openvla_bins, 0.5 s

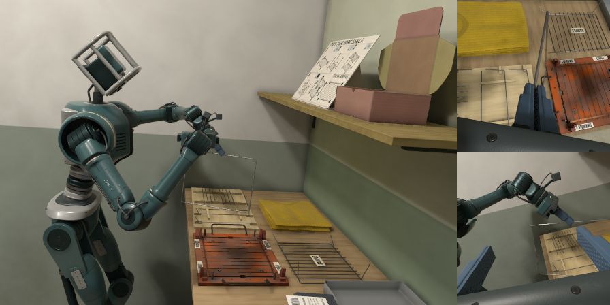R -110 -54 1374, -10 -13 99, 99 7 10, 110. L -31 1 1671, 59 80 6, -20 21 -96, 3. Base. Camera 691, 9 -97 -21

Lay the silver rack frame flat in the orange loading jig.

128 128 128 128 128 128 255 112 133 79 122 196 144 1 128 128 128
